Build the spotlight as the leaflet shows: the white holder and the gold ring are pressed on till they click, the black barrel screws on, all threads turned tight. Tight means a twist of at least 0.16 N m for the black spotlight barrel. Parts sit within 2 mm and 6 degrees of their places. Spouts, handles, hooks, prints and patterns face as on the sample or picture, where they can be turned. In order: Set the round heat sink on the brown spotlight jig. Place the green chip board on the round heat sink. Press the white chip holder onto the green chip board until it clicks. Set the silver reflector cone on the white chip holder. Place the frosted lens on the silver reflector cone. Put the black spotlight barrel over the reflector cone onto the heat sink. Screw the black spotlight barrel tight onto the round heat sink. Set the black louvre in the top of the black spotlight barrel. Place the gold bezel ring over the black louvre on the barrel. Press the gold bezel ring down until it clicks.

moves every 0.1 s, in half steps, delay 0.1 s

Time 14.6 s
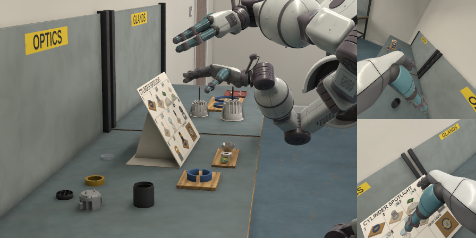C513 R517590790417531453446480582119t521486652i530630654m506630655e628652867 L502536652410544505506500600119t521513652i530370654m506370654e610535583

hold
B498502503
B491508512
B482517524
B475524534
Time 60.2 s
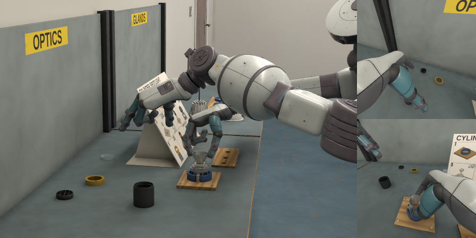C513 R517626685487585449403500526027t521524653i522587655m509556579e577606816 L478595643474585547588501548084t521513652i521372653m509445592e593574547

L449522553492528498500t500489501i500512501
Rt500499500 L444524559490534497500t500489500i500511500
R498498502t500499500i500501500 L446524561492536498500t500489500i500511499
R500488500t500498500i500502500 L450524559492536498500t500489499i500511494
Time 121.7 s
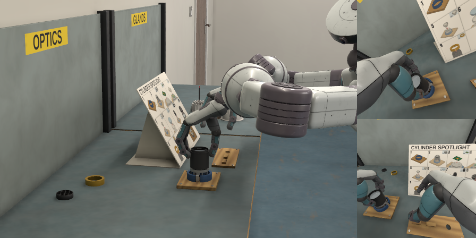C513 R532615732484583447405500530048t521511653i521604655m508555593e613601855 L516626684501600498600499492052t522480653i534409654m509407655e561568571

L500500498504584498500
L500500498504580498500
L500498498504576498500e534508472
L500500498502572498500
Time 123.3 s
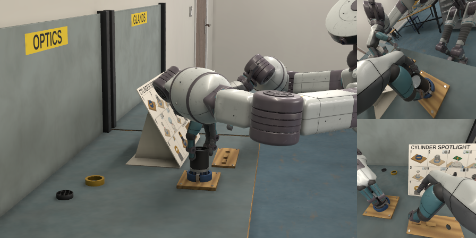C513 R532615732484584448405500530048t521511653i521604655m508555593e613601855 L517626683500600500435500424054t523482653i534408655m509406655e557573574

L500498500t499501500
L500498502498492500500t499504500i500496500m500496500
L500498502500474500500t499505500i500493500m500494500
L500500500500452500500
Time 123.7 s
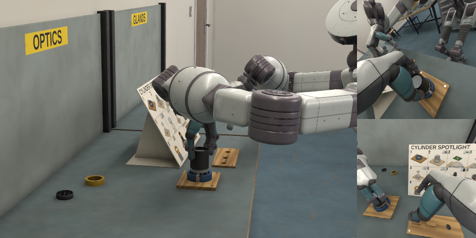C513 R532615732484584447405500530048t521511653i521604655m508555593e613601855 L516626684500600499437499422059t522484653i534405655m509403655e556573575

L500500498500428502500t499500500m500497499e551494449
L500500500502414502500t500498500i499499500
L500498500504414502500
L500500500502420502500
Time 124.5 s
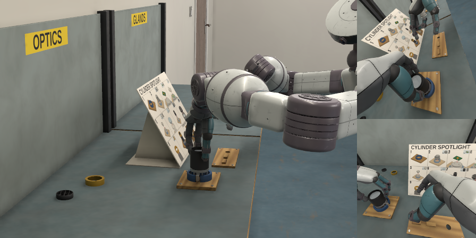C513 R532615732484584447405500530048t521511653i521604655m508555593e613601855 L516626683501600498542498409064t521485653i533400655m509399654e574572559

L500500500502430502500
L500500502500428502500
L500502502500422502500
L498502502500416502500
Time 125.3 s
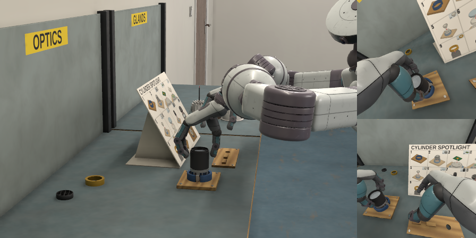C513 R532615732484584448405500530048t521511653i521604655m508555593e613601855 L516626684501600501600499508064t521485653i533400655m509399654e562569569

L498498500496428502500t500495500i500505500m500505500
L500500500496450500500t500495500e456490557
L500502500496476500500t500496500i500505500m500505500
Lt500496500i500505500m500505500
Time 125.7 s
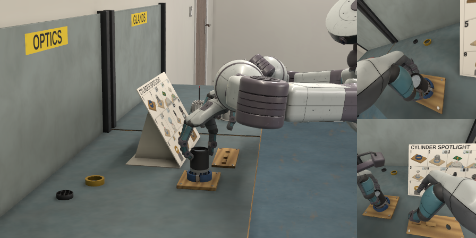C513 R532615732484584448405500530048t521511653i521604655m508555593e613601855 L516626684500600500585500553056t522481653i533405655m509404654e550566584

Lt500501500i500505500
Li500501500m500499500
L500500500500504500500t500496500m500501500
L502500500500522500500t500491499i500501499m500502499
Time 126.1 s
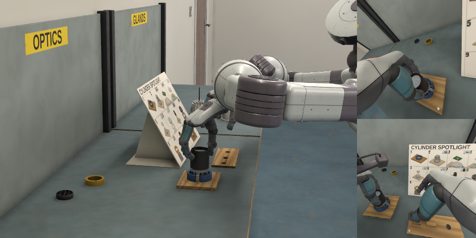C513 R532615732484584448405500530048t521511653i521604655m508555593e613602855 L516626684500600499585500553055t522482653i533407655m509405655e549566585

L502500500500546500500t500489499i500504499m500505499
L502500500500570500500t500491499e554510433
L500498500500588498500t500491499i500506500m500506499
L500498498502594498500
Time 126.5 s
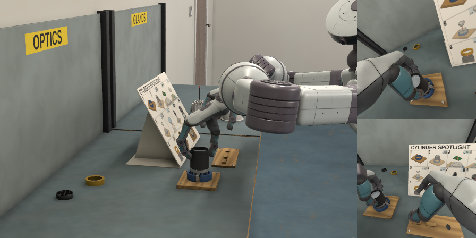C513 R532615732484583447405500530048t521511653i521604655m508555593e613601855 L516626684500600498599500516052t522479653i534408654m509406654e555567577

L500500498504594500500e581520423
L500500498504588500500
L500498498502582500500
L500498498502578498500
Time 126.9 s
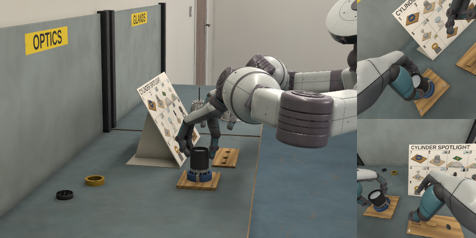C513 R532615732484584447405500530048t521511653i521604655m508555593e613601855 L516626684500600498587499450052t522480653i534409655m509406654e570571562

L500500500504574498500
L500498500504572498500e508500493
L500498500502572498500
L498500500500574498500
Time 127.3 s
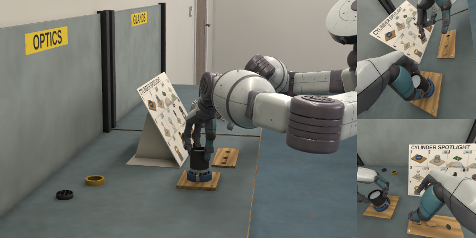C513 R532615732484584448405500530048t521511653i521604655m508555593e613601855 L516626683500600499547499412052t522480653i534409655m509406654e575573558

L498498500500576498500
L500500500500576498500
L500500502500580498500e454498537
L500498500500588498500
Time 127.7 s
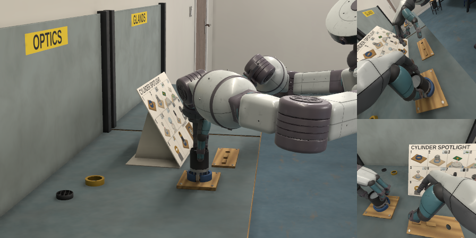C513 R532615732484584448405500530048t521511653i521604655m508555593e613601855 L517626683499600499492499400052t522480653i534409655m509406654e570574562

L498498500498586498500t499493499i499503499m500503499
L498500502498570498500t500498500i500501500m500501500e449498551
L500498502498550498500t500501500i500499500m500499500
L502498500498526498500
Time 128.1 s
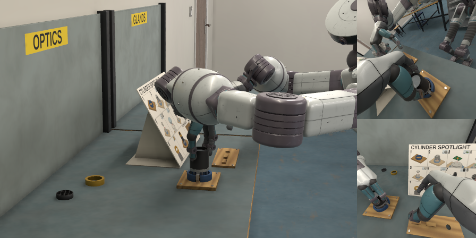C513 R532615732484584448405500530048t521511653i521604655m508555593e613601855 L516626683499600500439500421053t522481654i534408655m509406655e559574572

Lt500501500i500499500m500499500
L500498500i500499500m500498500
L500498502500494500500t500504500i500496500m500496500
L500498502500474500500t499505500i500493500m500495500
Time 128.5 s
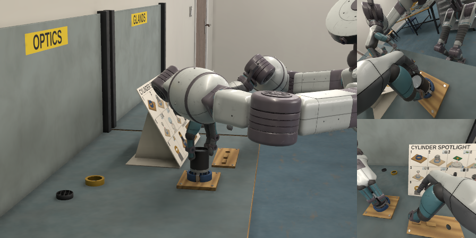C513 R532615732484584448405500530048t521511653i521604655m508555593e613601855 L517626683500600499434500425056t523482654i534407655m509404655e556574575

L500500500500450500500
L500500498500426502500t499501500e551496449
L500500500500412502500t499498500
L500498500502414502500
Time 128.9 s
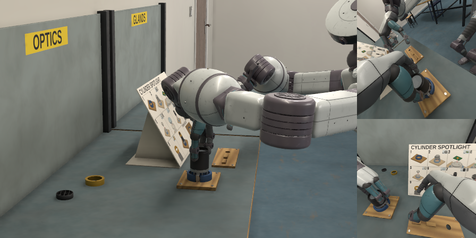C513 R532615732484584447405500530048t521511653i521604655m508555593e613601855 L516626683500600498472498404066t522486654i534400655m509400655e563573568

L500500500504422502500e553496455
L500500500504424502500
L500500500502426502500
L500500500502428502500
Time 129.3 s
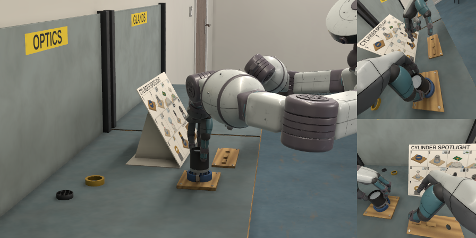C513 R532615732484584447405500530048t521511653i521604655m508555593e614601855 L516626683501600498531498405064t521484654i534400655m509400655e573573560

L500500500502428502500
L500500500500428502500
L500500502500428502500
L498500502500424502500
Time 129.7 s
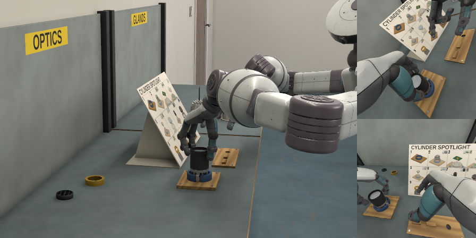C513 R532615732484584448405500530048t521511653i521604655m508555593e613601855 L516626683501600499576499435064t521484654i534400655m509400655e575573558

L498500502500418502500e454484537
L498500502498414502500
L498500502498408502500
L500500502498404502500t500499500i500502500m500502500e416478587
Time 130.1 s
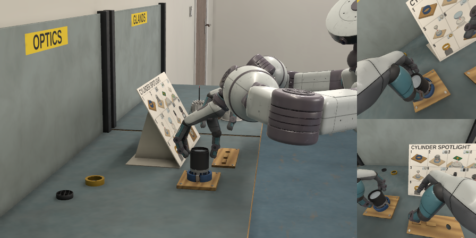C513 R532615732484584448405500530048t521511653i521604655m508555593e613601855 L516626684501600500600499492064t521484654i534400655m509400655e566571566

L500500500496418502500t500495500i500505500m500505500
L500500500496438502500m500505500
L500500498496464502500t500495500i500505500m500505500
Lt500496500i500506500m500501500
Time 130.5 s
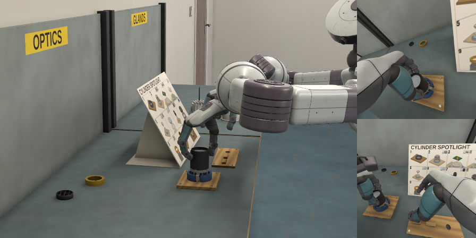C513 R532615733484584448405500530048t521511653i521604655m508555593e613601855 L516626684500600500589500545056t521481654i534404655m509404655e552568581

L500500500498498500500t500501500i500506500
Li500502500
L500500500500502500500t500496499m500503499
L500500500500518500500t501491499i499503499m500504499e513492485
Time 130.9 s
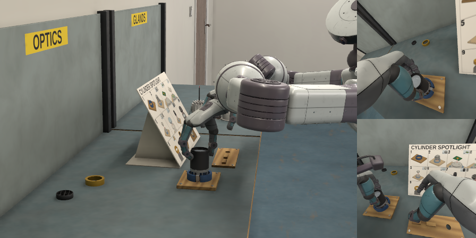C513 R532615732484584448405500530048t521511653i521604655m508555593e613601855 L516626684500600499588501547055t521481654i534407655m509405655e550568583

L502500500500540500500t501489499i499505499m500505499
L502500500500566498500
L500500500500586498500i499506499m500506499e571518422
L500500498502592500500t500491499
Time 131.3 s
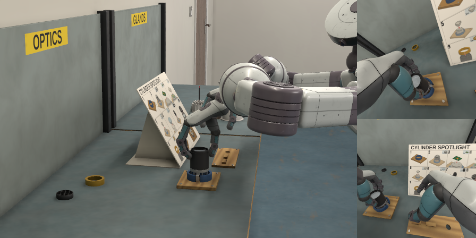C513 R532615732484583447405500530048t521511653i521604655m508555593e613602855 L516626684501600498599500511052t522479653i534408655m509406654e556568575

L502500498502590500500
L500500498502584500500e564516444
L500500500504580498500
L500498498504576498500
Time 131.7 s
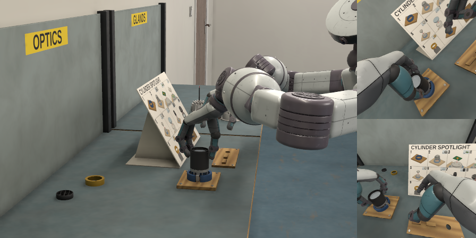C513 R532615732484584447405500530048t521511653i521604655m508555593e614601855 L516626684500600497585499448052t522480654i534408654m509407654e571572562

L500498498502574498500
L498498500502572498500
L498498502502572498500e494500504
L500498500502572498500t499490498
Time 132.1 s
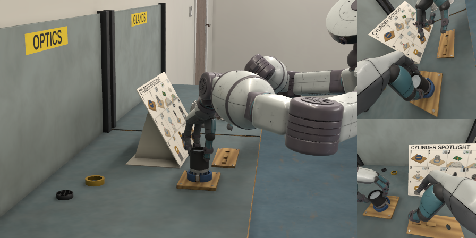C513 R532615732484584448405500530048t521511653i521604655m508555593e613601855 L516626683500600498545499411052t522480654i534408654m509407654e575574558

L500500500500572498500
L500500500500576498500e460500532
L500500502500584498500
L498498500500580498500t496490499m500504499
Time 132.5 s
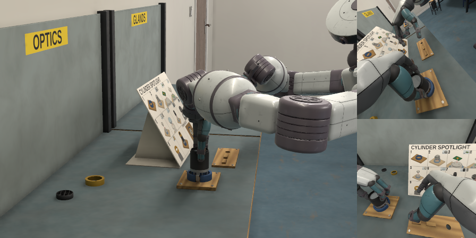C513 R532615732484584448405500530048t521511653i521604655m508555593e613601855 L517627683499600499490499400051t524479653i533409654m509407654e570574562

L498498500498564498500e453500543
L500500502498542498500t492490499i500503500
L500500502498520498500
hold
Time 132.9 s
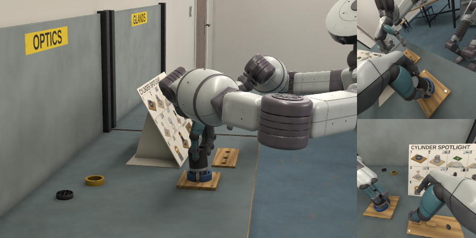C513 R532615732484584448405500530048t521511653i521604655m508555593e613601855 L517626683499600500452499412049t525478653i533411654m508406654e561574570

hold
hold
L498502504500508500500t492487497i500503499m501509498
L498502504500516500500t493483497i500505499m501511498
L498504502500522498500t492482496i500505499
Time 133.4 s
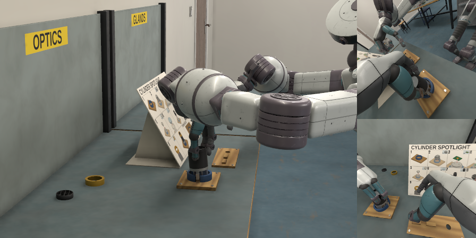C513 R532615732484584448405500530048t521511653i521604655m508555593e613601855 L517626683499600499450499413049t524478653i533411654m509406654e560574571

L498504502500526498500m500511497e481496521
L498504504500524500500
L498504504500518500500t491484497m500512497
hold
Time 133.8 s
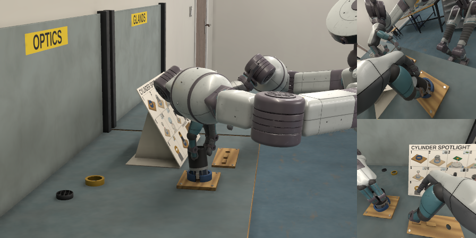C513 R532615732484584448405500530048t521511653i521604655m508555593e613601855 L517626683499600499437499422045t525476653i534414654m509406655e557574574

Lt489485497i500502500
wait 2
L498506506500504498500t494492499i500501500m500506499
Lt501500500i500500499m500501500
Lt500501500i500499500m500499500
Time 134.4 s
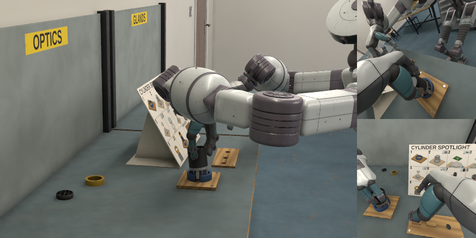C513 R532615732484584448405500530048t521511653i521604655m508555593e613601855 L517626683500600499435499424045t525476653i534415654m509406655e557574575

L498504504m500499500
L498504502500502500500t498500500i500498500m500498500
Lt498500500i500498500
Lt498504500i500494500m500495500
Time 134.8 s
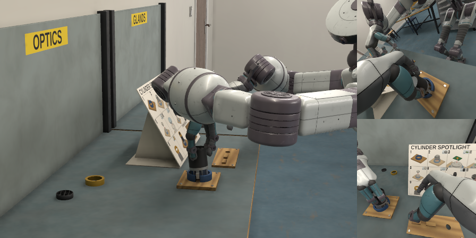C513 R532615732484584448405500530048t521511653i521604655m508555593e613601855 L516626683500600499434499425050t527478653i534412654m509404655e556574575

Lt496508500i499486501m500492500
Lt495513500i499485501m500491500
Lt496508500
Lt498503500m500498500
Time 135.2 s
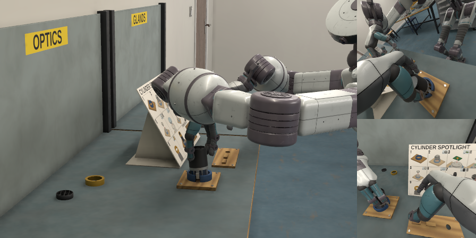C513 R532615732484584448405500530048t521511653i521604655m508555593e613601855 L516627684500600499434499425070t522488653i533398655m509396655e556574575

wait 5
Lt500503500i500496500m500497500
hold
Lt500503500
hold
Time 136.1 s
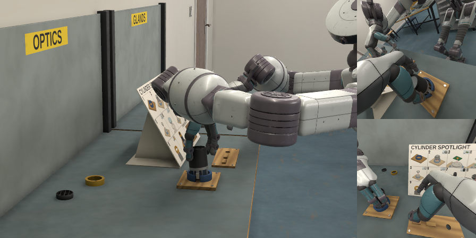C513 R532615732484584448405500530048t521511653i521604655m508555593e613601855 L516627683500600499434499425079t521491653i533392655m509392655e556574575

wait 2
L500498500498500498500
L496498502496500496500
L492498505495498492500
L489496509493498488500
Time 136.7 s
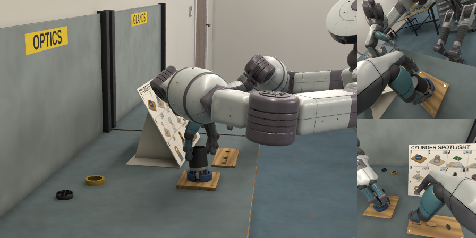C513 R532615732484584448405500530048t521511653i521604655m508555593e613601855 L516626684502600497434500425079t521492653i533392655m509392655e555574576

L490496507491498487500t500496500i500502500m500504500
L492496507493498490500t500495500i500504500m500505500
L496496504496500494500m500505500
Lt500496500i500504500m500505500
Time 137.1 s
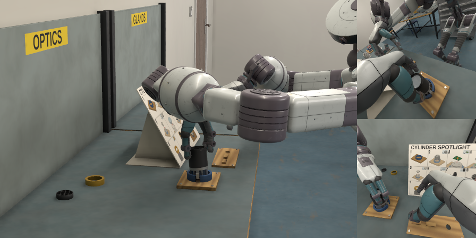C513 R532615732484584448405500530048t521511653i521604655m508555593e613601855 L514625685511599492435502424072t521488653i533395655m509396655e551574582

L500500500t500496500i500504500m500505500
Li500504500m500505500
Lt500496500i500504500m500506500
Lt500496500i500505500m500506500
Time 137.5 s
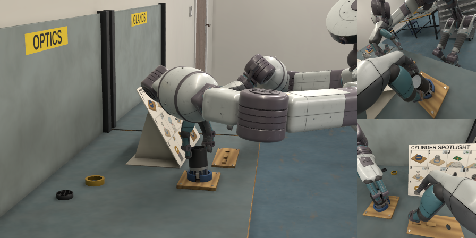C513 R532615732484584448405500530048t521511653i521604655m508555593e613601855 L514625685511599492435501424063t521484653i533399655m509402655e550574582

Lt500496500i500505500m500506500
Lt500496500i500505500m500506500
Lt500501500i500505500m500501500
L500498498502500502500i500506500
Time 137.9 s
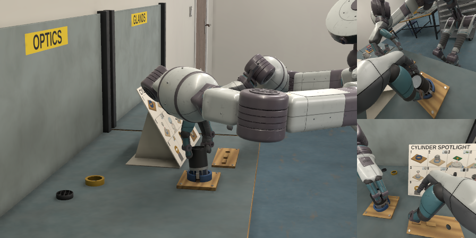C513 R532615732484584448405500530048t521511653i521604655m508555593e613601855 L514625685511599492435501424055t522482653i533405655m509407655e550574582

L504498496504500506500i500506500
L508498493507500510500t500498500i500501500m500502499
L513500491511500513500t500489499i500504499m500506498
L511500491511500513500t501479497i499507498m500510497
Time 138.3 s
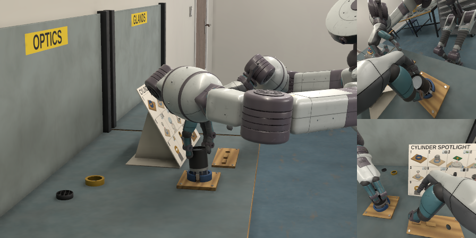C513 R532615732484584447405500530048t521511653i521604655m508555593e613601855 L515625684506600496435501424055t521483654i533409655m509408655e553574579

L506502494507500508500t501474496i499511498m500512497
L502504498i499511498
L500504500t501488499i500506499m500506499
L500504500t500501500i499500500m499500500
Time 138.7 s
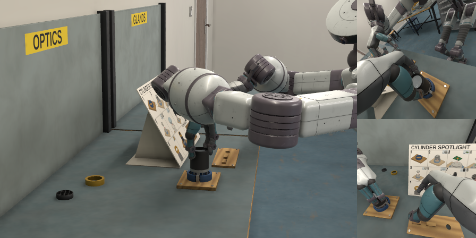C513 R532615732484584447405500530048t521511653i521604655m508555593e613601855 L516625683500600500435500424051t522480653i534409655m509409654e556575575

Lt500502500i500499500m500499500
hold
Lt500501500i500499500m500499500
Lt500501500i500499500m500499500
Lt500505500i500495500m500494500
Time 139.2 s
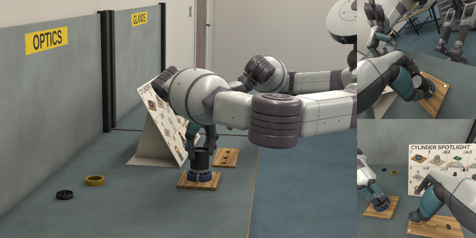C513 R532615732484584448405500530048t521511653i521604655m508555593e613601855 L516626683500600500435501424055t522482653i534407655m509407655e556575575

Lt500507500i500489500m500490500
Lt500505500i500491500m500492500
Lt500501500i500495500
Lt500498500
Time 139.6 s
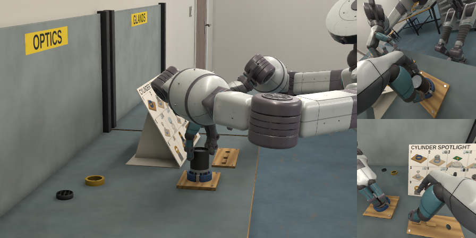C513 R532615732484584448405500530048t521511653i521604655m508555593e613601855 L516626683501600500435501424069t521488653i534398655m509398655e556575575

hold
hold
Li500501500
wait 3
L500500502e500492500
hold
hold
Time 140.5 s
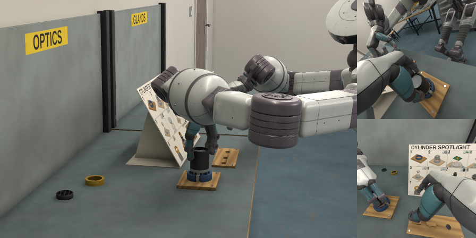C513 R532615732484584448405500530048t521511653i521604655m508555593e613601855 L516626683501600500435501424068t522486653i534398655m509398655e556574575

hold
Lt500497500i500503500m500504500
Lt500495500i500505500m500505500
Li500505500m500505500
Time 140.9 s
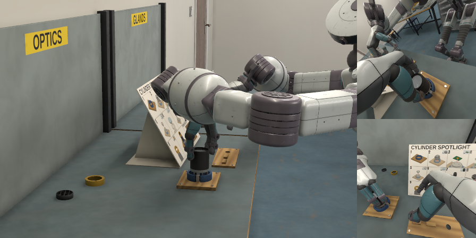C513 R532615732484584448405500530048t521511653i521604655m508555593e613601855 L516626684501600500435501424065t522485653i534399655m509399655e556574575

Lt500496500i500505500m500505500
Lt500501500i500505500m500505500
Li500505500m500505500
Li500506500m500505500
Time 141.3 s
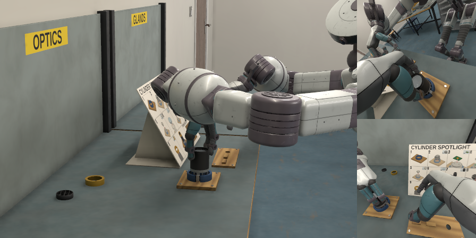C513 R532615732484584448405500530048t521511653i521604655m508555593e613601855 L516626684501600500435501424057t522483653i534406655m509406655e556574575

Li500506500m500505500
Li500501500m500505500
Lt500495499i500501499m500501499
Lt500491499i499502499m500501499
Lt500488499i499505499m500503499
Lt500490499m500504499
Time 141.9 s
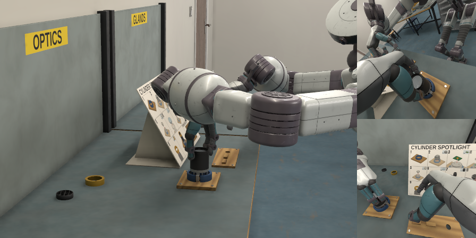C513 R532615732484584447405500530048t521511653i521604655m508555593e613601855 L516626684501600500435501424053t522483653i534409654m509409654e556574575

Lt501490499i500507499m500506499
hold
hold
L502500502i499506499
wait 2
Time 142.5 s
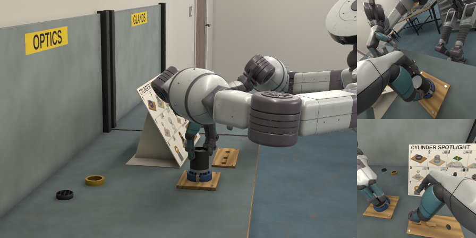C513 R532615732484584448405500530048t521511653i521604655m508555593e613601855 L517626684501600500435501424052t522482653i534410654m509410655e556574575

Lt500492499i500504499m500503499
L500498502t500497500i500501500m500501500
L500496502t500501500i500499500m500499500
hold
Lt500501500i500499500m500499500
Li500499500m500499500
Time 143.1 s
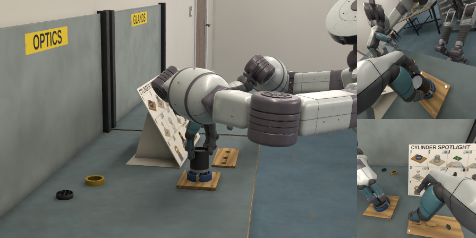C513 R532615732484584448405500530048t521511653i521604655m508555593e613601855 L517626684501600500435501424055t522484653i534409655m509409655e556574575

Lt500503500i500497500m500497500
Lt500506500i500491500m500492500
L500498500t500509500i500488500m500487500
L500488498t500505500
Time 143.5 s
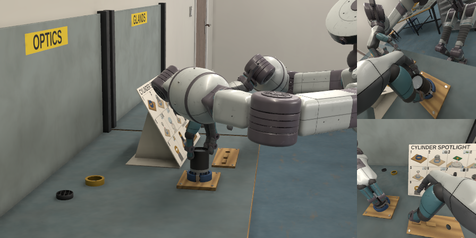C513 R532615732484584448405500530048t521511653i521604655m508555593e613601855 L517625684501600500435501424064t521488653i534403655m509404655e556574575

L500474498t500501500
L502456500t500498500
L502444502t500497500
L500450500e500480502
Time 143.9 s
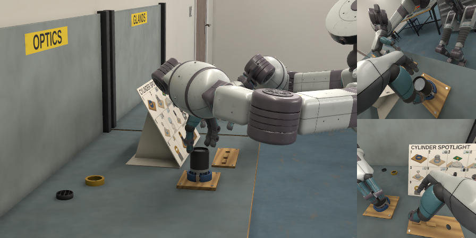C513 R532615732484584448405500530048t521511653i521604655m508555593e613601855 L517618684500600501435501424074t521490653i534396655m509395655e556573575

L500466500
L500484500
hold
L498500500
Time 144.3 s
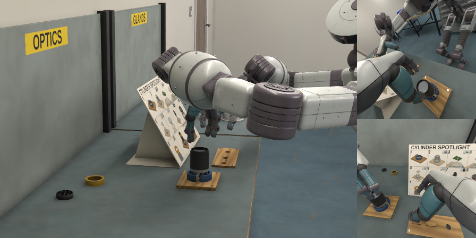C513 R532615732484584447405500530048t521511653i521604655m508555593e613601855 L517612684501600501435501424073t521489653i534396655m509395655e556570576

hold
hold
Lt500503501i498496501m499506498
Lt500510501i495487501m498523487
Lt500518500i491481500m498545463
